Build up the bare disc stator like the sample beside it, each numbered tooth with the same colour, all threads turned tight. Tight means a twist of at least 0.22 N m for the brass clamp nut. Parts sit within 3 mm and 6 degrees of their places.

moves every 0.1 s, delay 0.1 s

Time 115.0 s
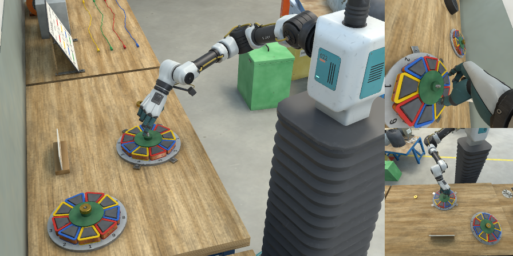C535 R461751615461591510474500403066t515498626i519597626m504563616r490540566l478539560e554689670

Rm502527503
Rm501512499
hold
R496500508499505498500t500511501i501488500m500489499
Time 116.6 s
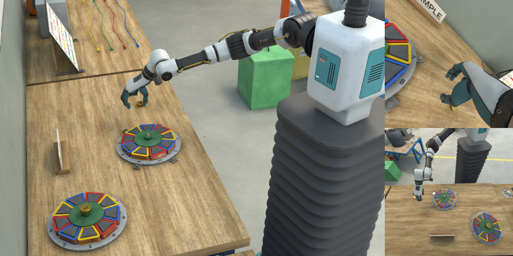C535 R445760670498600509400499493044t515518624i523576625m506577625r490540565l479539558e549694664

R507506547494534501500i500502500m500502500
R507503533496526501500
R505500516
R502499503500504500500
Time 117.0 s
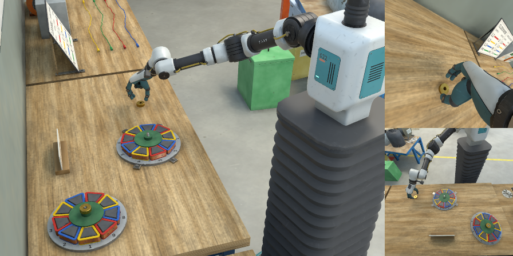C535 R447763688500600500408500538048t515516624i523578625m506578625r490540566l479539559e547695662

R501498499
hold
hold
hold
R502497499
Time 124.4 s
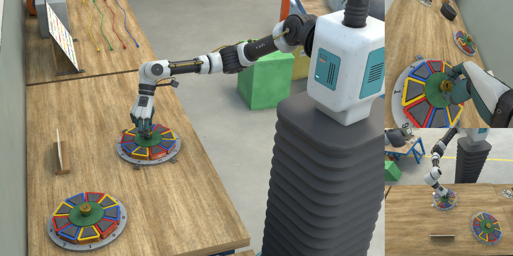C535 R460758615500600500474500403028t514524624i523567625m506566625r490543556l478542551e542702651

R501498500t503517496i499492498m500493498
R501497500
hold
hold
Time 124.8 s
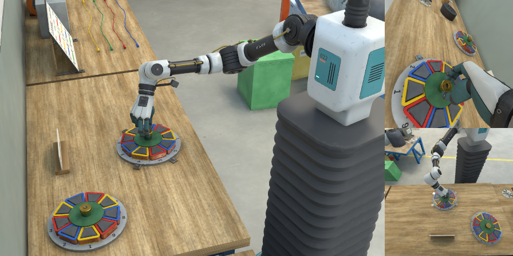C535 R460757615500600500474500403028t514524624i524567625m506566625r490543556l478542551e542702651

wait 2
R502499500500508500500t502518495i499491498m500491497
R502499500500517500500t503519495i499490498
R502499500501528500500
R502499500501535500500t503519495i498490497
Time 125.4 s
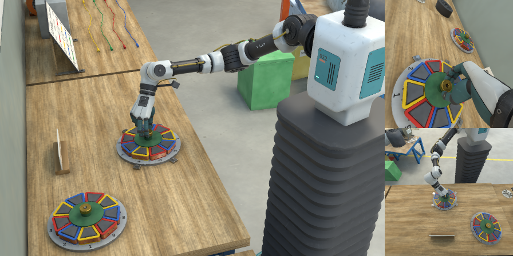C535 R460757616500600500464500407028t514524624i524567625m506566625r490543556l478542551e544701654

R502499499500538500500
R502499499500537500500
R502499499500537500500
R502499499500539500500
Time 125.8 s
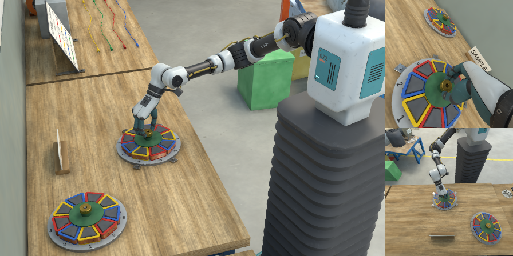C535 R460757616500600500421501439028t514524624i524567625m506566625r490543556l478542551e554703660

R502499499500544500500
R502499499500549500500
R501499499501553500500
R501499498501555500500
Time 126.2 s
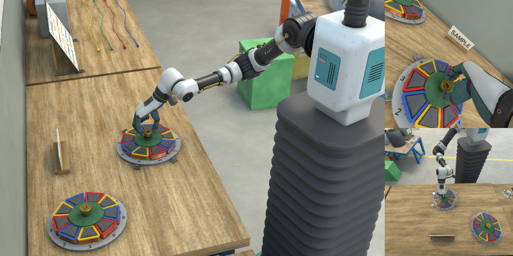C535 R460757616500600499401500487028t514524624i524567625m506566625r490543556l478542551e558712653

R501499498501554500500
R501499498501554500500
R501499498501555500500t504519495
R501499498501554500500
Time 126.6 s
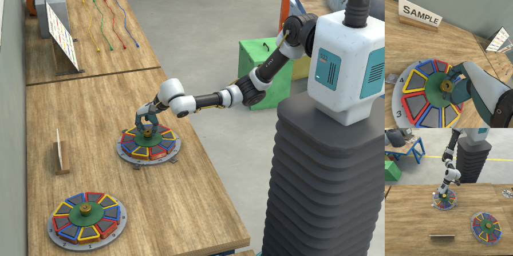C535 R460757616500600500424500565028t514524624i524567625m506566625r490543556l478542551e553725623

R501499498500554499500
R500499498500551499500
R500498498500546499500
R500498498501537500500
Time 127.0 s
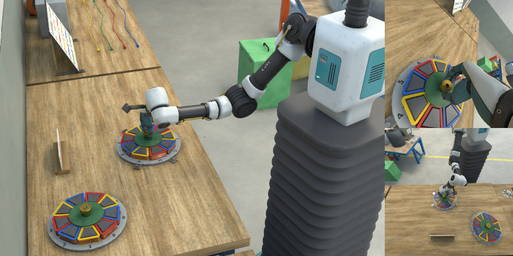C535 R460758616500600499486501599028t514524624i524567625m506566625r490543556l478542551e541720607

R500498498501525500500
R500498498500512500500
hold
Rt506519495
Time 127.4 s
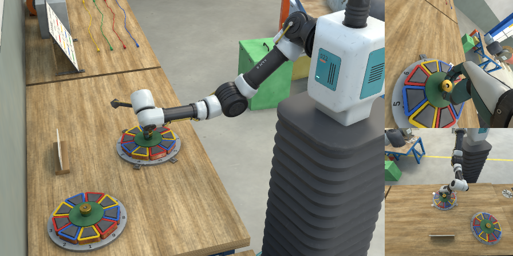C535 R460758616500600500515500599028t514524624i524567625m506566625r490543556l478542551e536716603

hold
R501498499500500500500
hold
hold
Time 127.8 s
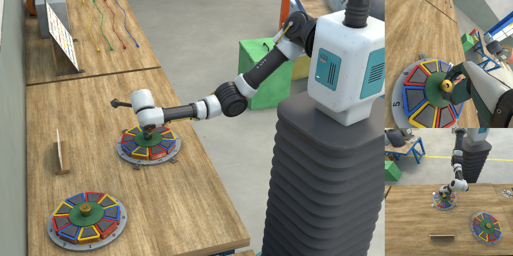C535 R461758616500600500516500599028t516524624i524567625m506566625r490543556l478542551e536716603

hold
R500498499500498500500t503517496i499491498m500492497
R499499498500495500500t501507499i500496499m500497499
R499499498499487500500t500499500i500501500m500501500
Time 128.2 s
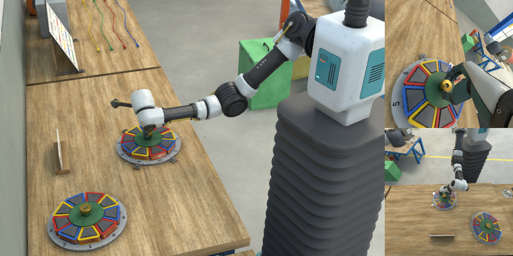C535 R461758616501600501513499599028t516524624i524567625m506566625r490543556l478542551e537716603

R499498498499478501500t500497500i500503500m500503500
R500499499500466501500t500495500i500504500m500504500
R501499499500457500500i500504500m500503500
R501498500500451500500t500498500
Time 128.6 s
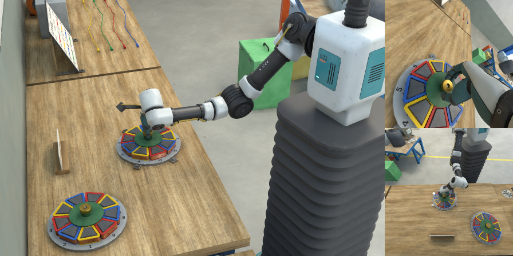C535 R460758615500600500470500596037t515520624i524572625m506571626r490543556l478542551e545723611

R502497500500448500500m500503500r500499502l500499501
R502498500500447500500r500498505l501498505
R502498500500447500500r500499504l500499503
R501498500499447500500r501497504l501498505
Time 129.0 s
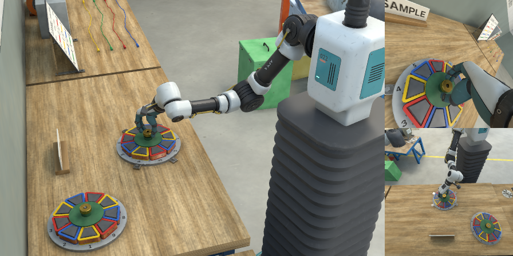C535 R460758616501600501415500552039t515519624i524573625m506573626r490541560l478540555e556724630

R501498499499447500500r501498504l501499504
R501498499499447500500
R501498499499448500500r500500502
R500498499499452500500r499500502l500500502
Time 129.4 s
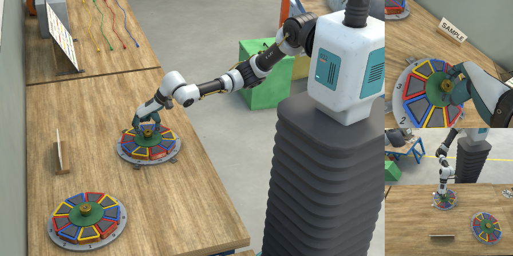C535 R460758616500600501402501481039t515519624i524573625m506574626r491540564l479539558e558712653

R500498500499456500500l500500501
R499498500499461500500
R499498500499465500500r500501501
R500498500499466500500
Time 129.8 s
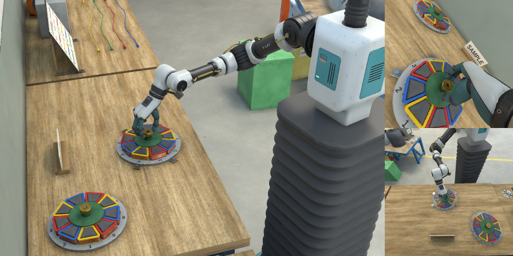C535 R460758616500600501427500431039t515519624i524573625m506574626r490540565l479539559e552702660

R501498500500465500500
R500497500500462500500
R500498499500460500500
R500498499500460500500
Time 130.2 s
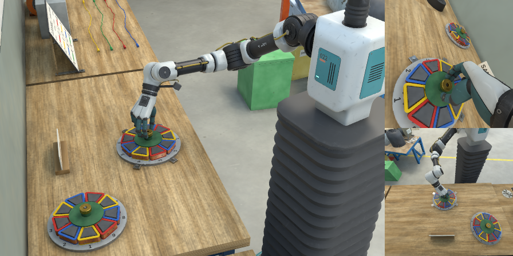C535 R460757616500600500470500405039t515519624i524573625m506574626r490540566l479539559e543702652

R501498498500461500500
R501498498500465500500
R502498499500470500500
R502498499501482500500
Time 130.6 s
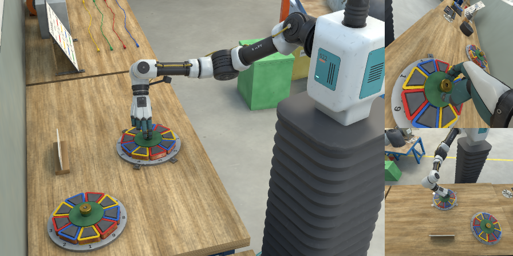C535 R460758616500600500514500401039t515519624i524573625m506574626r490540566l479539559e534702641

R502498500501493500500
hold
hold
hold
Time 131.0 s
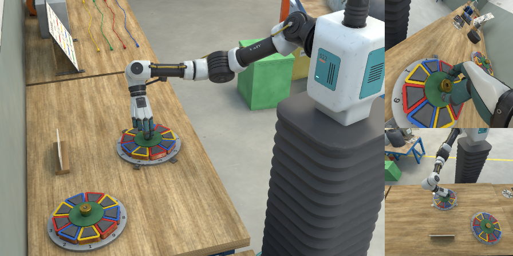C535 R460758616500600500525500403039t515519624i524573625m506574626r490540566l479539559e529701635

R502498499500500500500
Rt500505500i500495500m500495500
hold
Ri500495500m500494500
Rt500504500m500494500
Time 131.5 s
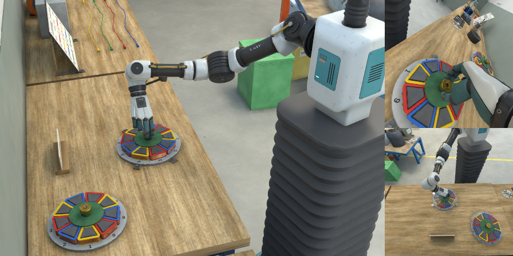C535 R460758616500600500525500403032t515523624i524570626m506569626r490540566l479539559e529701634

Rt500499500i499500500m500494500
Rt500506499i499496499m500497499r500500499
Rt501514497i499493498m500495497r500500497l500500497
Rt501515496i500492498l501500497
R502498500500501500500t501515496i499492498m500493497r500500497
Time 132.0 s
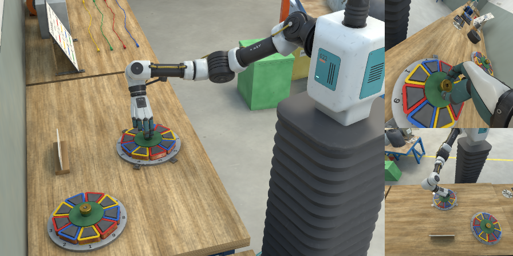C535 R460758616500600500525500403029t515524624i524568625m506567625r490540564l479539557e529701634

R502497500500508500500t501514497r500500497l501501498
R502497500500517500500l501500498
R501498501501531500500t501514497r500500497l500500498
R501498501501542501500t502516496i499491498m500492497r500500497l500500498
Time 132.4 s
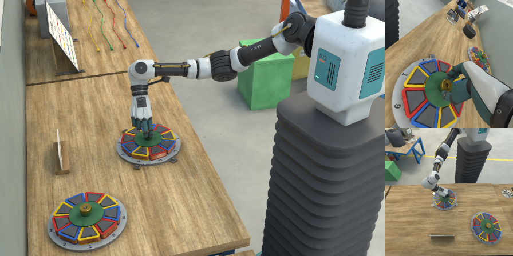C535 R460758616500600500509500400028t515525624i524568625m506567625r490540561l479540555e532702638

R502498500500545501500t502517496i499490498m500491497l500500498
R502498500499542501500t502519495i499488498m499490497r500501497l500501498
R501498500499540500500l500501498
R501498499500537500500i498489497m499489496
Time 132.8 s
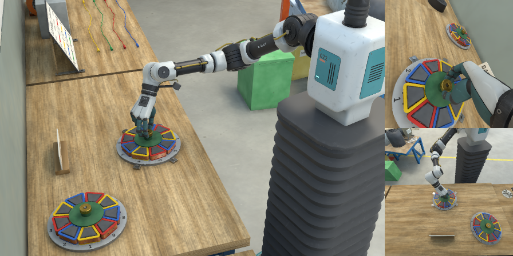C535 R460758616500600500452500412028t514525624i524568626m506567625r490540558l479540553e545701655

R501498499500535501500t504519495m500490496r500501499l500501499
R501498499500536501500
R501498499500538500500
R501498498500541500500r499501499
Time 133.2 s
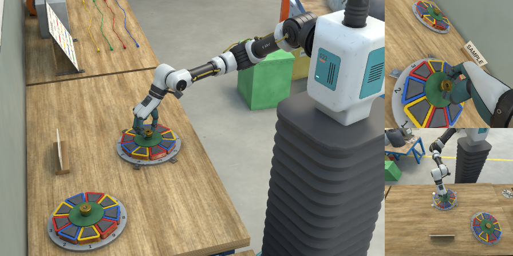C535 R460758616500600500416500446027t515525624i524568626m506567625r490541557l478541551e553703660

R501498498501546500500
R501498498501551500500
R501498499501553500500
R500498499501554500500
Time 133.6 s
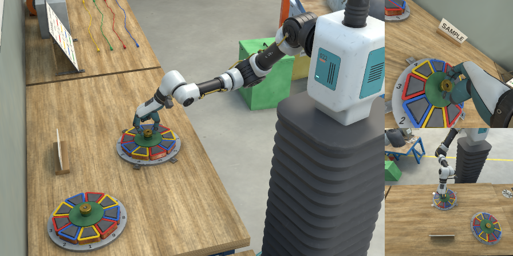C535 R460758616500600499401500516027t515525624i524568626m506567625r490542556l478541551e558719644

R500498498501554500500
R500498498501554500500
R500498498501554500500
R500498498501553499500
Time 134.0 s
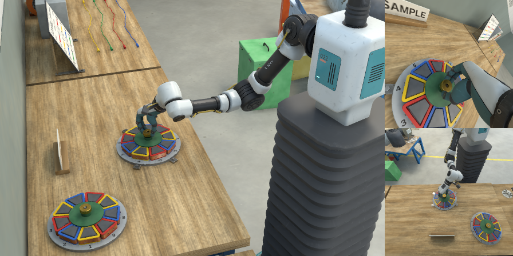C535 R460758616500600499438500578028t515524624i524567625m506566625r490542556l478541551e552725620

R500498499500552499500
R500498499500549499500
R500498499501541500500
R500497499501532499500
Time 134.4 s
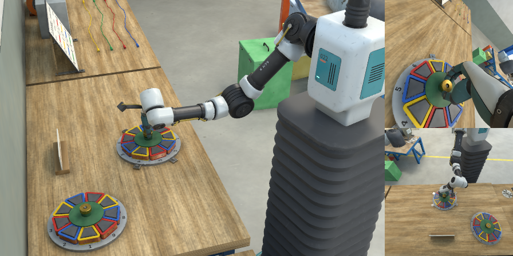C535 R460758616500600499493501600027t514524624i524567625m506566625r490542556l478541551e542721608

R500497499500518499500t506521494m500491497r500501500
hold
R500497499500501500500
hold
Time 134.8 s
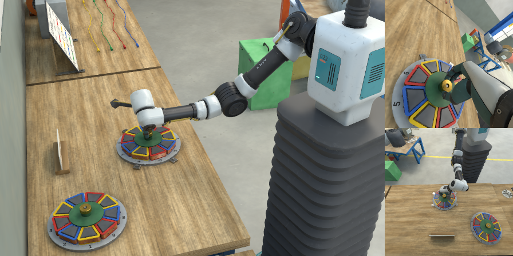C535 R460758616500600500515500599027t514524624i524567625m506567625r490543556l478541551e536716603

hold
R501498500
hold
hold
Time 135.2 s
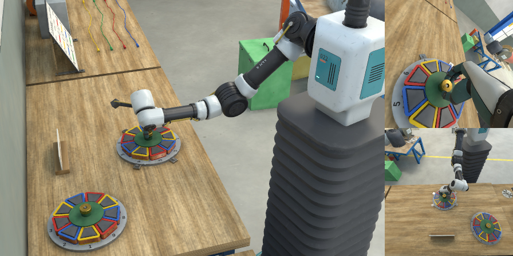C535 R461758616500600500515500599027t515524624i524567625m506566625r490543556l478541551e536716603

hold
R500498499500498500500t503513497i499494498m500495498
R499498499500495500500t500502500i500499500m500499500
R499498499500487500500t500498500i500502500m500502500
R500498499499478499500t500496500i500504500m500504500
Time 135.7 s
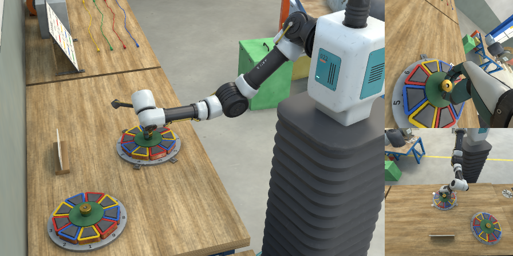C535 R460758616499600500508500600030t514523625i524568625m506568626r490543556l478541551e538718604

R501498499499467499500t501495500i500506500m500506500r500499501l500499501
R501498500500457499500m501506500r500498504l500499504
R502498500500450500500t500499500i500502500m501504500r500499503l500499503
R502498499500448500500m501501500r500499507l501498504
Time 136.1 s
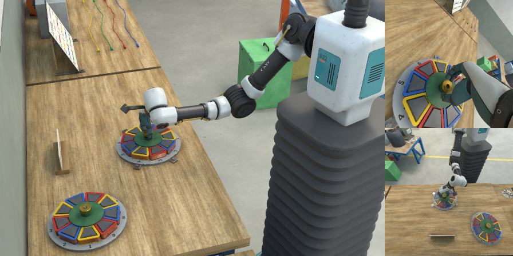C535 R460758616501600500462500593040t515519625i524574625m506574626r490541559l478540554e545723611

R502498499500448501500t500501500l501498503
R501498499500447501500l501499503
R501499500499447500500r500500502
R501499500499447500500r500500502l501500502
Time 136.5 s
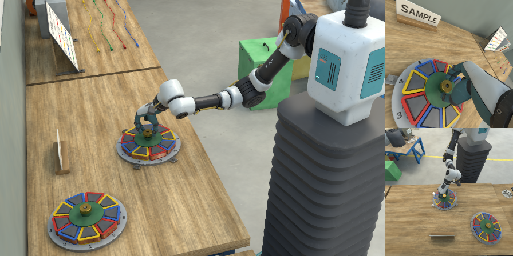C535 R460758616500600501406500535039t515519625i524574625m507574626r490541564l479539558e558723637

R501498499499447500500
R501498499499448500500
R500498499499452500500
R500498500499457500500
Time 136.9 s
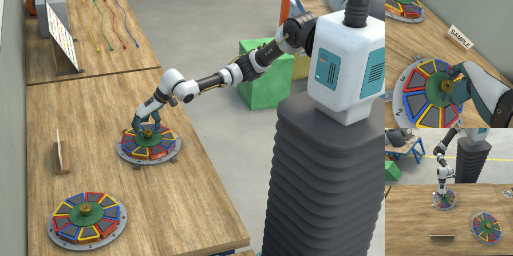C535 R460758616500600501404500472039t515519625i524574625m507574626r490541566l479538559e558712654

R500498500499461500500
R500498500500464499500
R499498500500466499500
R500498500500465500500
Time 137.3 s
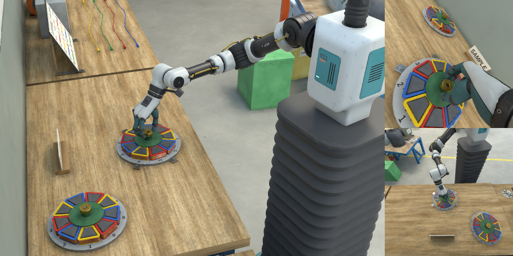C535 R460758616500600501436501423039t515519625i524574625m507574626r490541566l479538559e550701659

R500498500499462500500
R501498499500460500500
R500498498500459500500
R501498499500461500500
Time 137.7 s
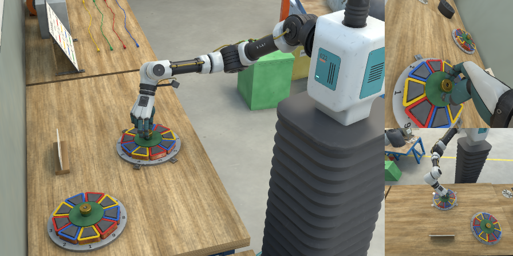C535 R460758616500600500477500403039t515519625i524574625m507574626r490541566l479538559e543702652

R501498499500465500500
R502498499500471500500
R502498499500482500500
hold
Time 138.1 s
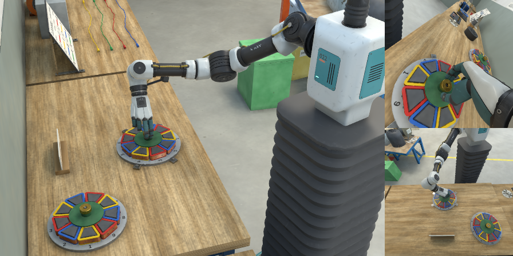C535 R460758615500600499524499403039t515519625i524574625m507574626r490541566l479538559e530701635

R502498500501499500500
hold
hold
hold
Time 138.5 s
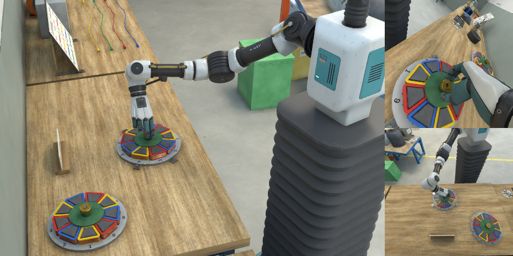C535 R460758616500600500525500403039t515519625i524574625m507574626r490541566l479538559e529701634

Rt500506500i500495500m500494500
hold
R502498500i500495500m500494500
Rt500500499i500495500m500494500
Rt500504499i500498499m500498499
Rt501512498i499495499m499495498r500500498l500501499
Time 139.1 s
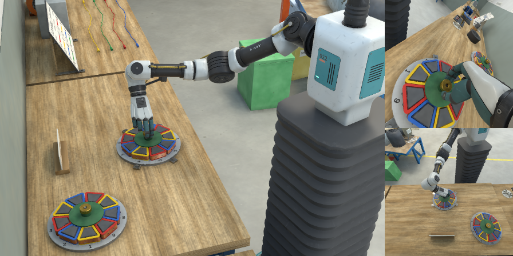C535 R460758615500600500525500403031t515522624i524568626m507568626r490541566l479538559e529701634

Rt502520495i499492497m499492496r500500497l500500498
Rt502522494i498491497m499491496l501500497
R502498500500501500500i498490497m500490496r500500497l501500497
R502498499500508500500r500500497
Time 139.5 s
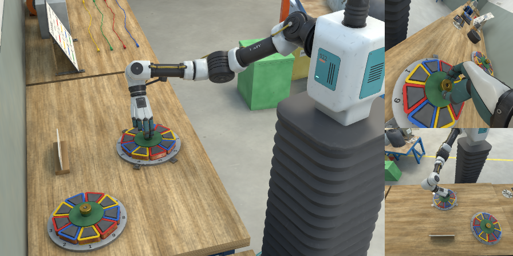C535 R460758616500600500525500403028t514525624i524569625m506568625r490541563l479539557e529701634

R502498500500517500500l500500498
R501498500501531501500r500500497l500500498
R501498500501542501500
R502498500500545501500i499489498r500501497l500501498
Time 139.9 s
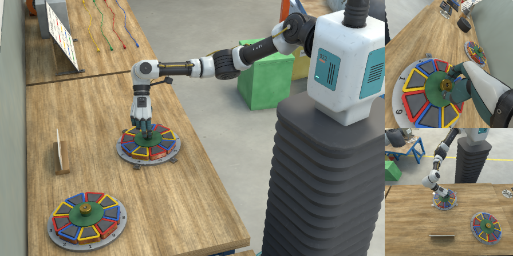C535 R460758616500600501487501401028t515525624i524569625m506568625r490540560l479539554e539703647

R502498500499543500500
R501498499499539500500
R501498499500536500500r500501498l500501499
R501498499500536501500
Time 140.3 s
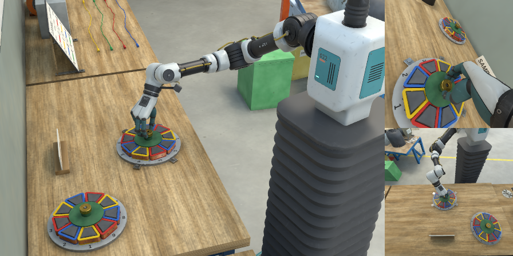C535 R460758616501600500436501423028t514525624i524568625m506568625r490541558l479540552e550701659

R501498499500536501500
R501498499500538501500
R501498498500541500500t504520495r499501499l500501499
R501498499501546500500
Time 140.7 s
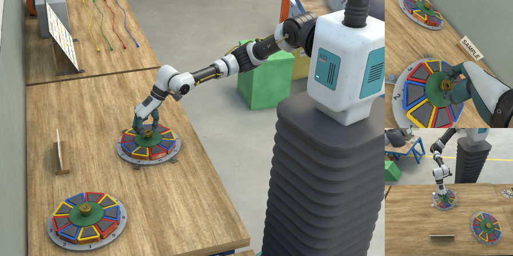C535 R460758616500600499406500465028t514525624i524568625m506568625r490542556l478541551e557707658

R500498499501550500500
R500499499501553500500
R500499499501554500500
R500498498501554500500
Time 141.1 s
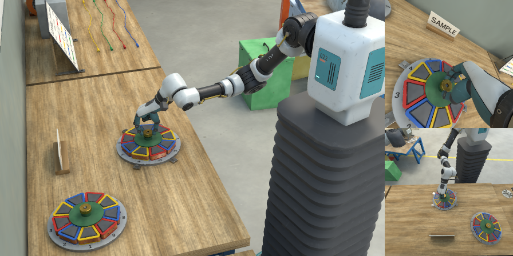C535 R460758616500600499403500525028t515525624i524568625m506567625r489543556l478542551e558719644

R500498499501554500500
R500499499501554499500
R500499499501554499500
R500498499501552499500
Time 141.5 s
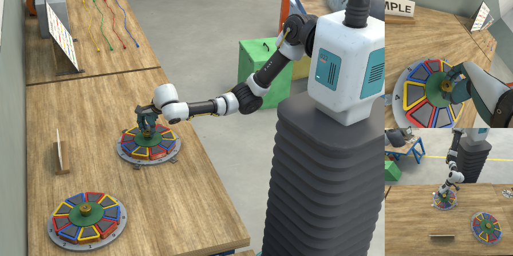C535 R460758616500600499454501589028t514524625i524567625m506567625r489543556l478542551e549724616

R500498499501549499500
R500498499501541499500
R500498499501532499500
R501498499501518499500
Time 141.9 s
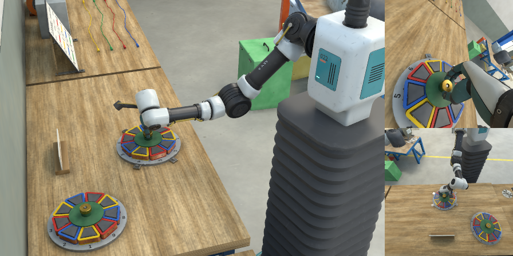C535 R460758616500600500509500600028t513525624i524567625m506567625r489543556l478542551e537717604

hold
Rt506521494
hold
hold
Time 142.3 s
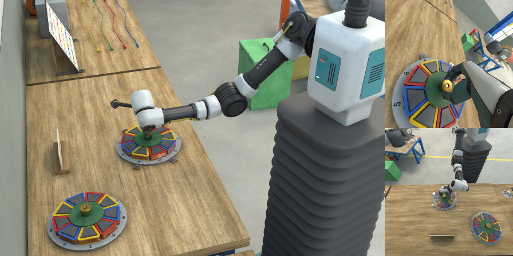C535 R460758616500600500516500599028t514525624i524567625m506567625r489543556l478542551e536716603

R500498499500498500500t503511498i499495499m500495499
R500498499500495500500t499500500i500499500m500499500
R500498499499487500500t499498500i500502500m500502500
R500498500499478499500t500496500i500504500m500504500
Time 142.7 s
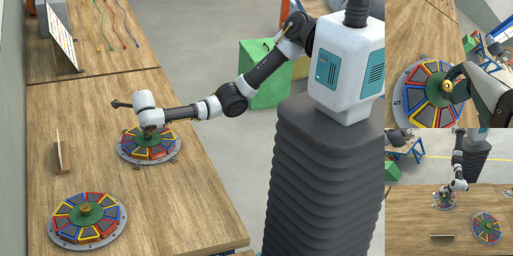C535 R460758616500600500511500599030t513523625i524568626m506568626r489543556l478542551e537717603

R501499499500466499500t501495500i500506500m500506500r500499502l500499501
R502498499500457500500m500505500r501497503l501497503
R503498500500451500500t501499500m500502500r500498506l501498505
R502498500500449501500r500499504
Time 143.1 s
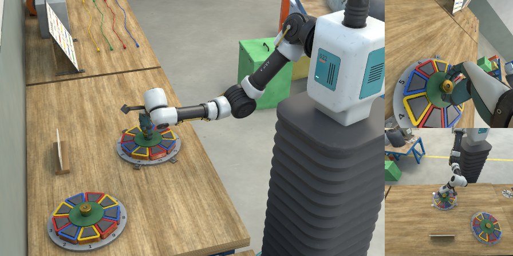C535 R460758616500600500462501593040t514519625i524574626m506574625r490541558l478540553e545723611

R501498500500447501500r500500503
R501498499500447500500r500501504l500501503
R501498499500447500500
R501499499499446500500r500500502
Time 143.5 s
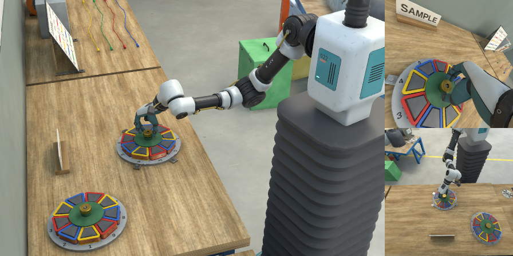C535 R460758616500600501406500535040t514519625i524574626m506574625r490541564l478540557e558723636

R501499499499447500500r500500502l500500501
R501498500499448500500r500499501
R500498500499453500500
R500498500499457500500l501499501
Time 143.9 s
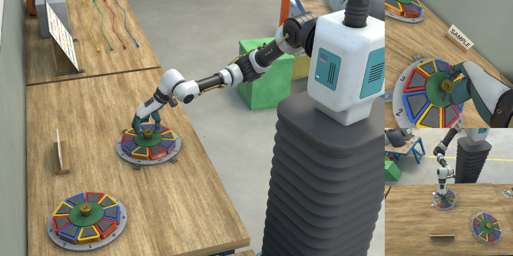C535 R460758616500600501406500465040t514519625i524574626m506574625r490540566l478540558e557708657

R500498500499462500500
R499498500499464500500
R499498500500465499500
R500498500500464499500
